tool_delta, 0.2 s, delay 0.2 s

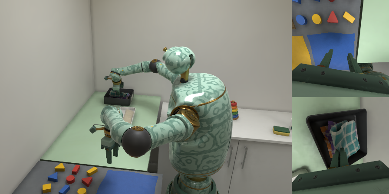R -182 773 1818, 5 89 46, 10 -46 88, 3. L -126 718 952, 0 100 0, 39 0 92, 46. Base. Camera 857, 1 40 91, 100 -3 0

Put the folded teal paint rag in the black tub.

R500483514501500500498 L500500500 B500500500
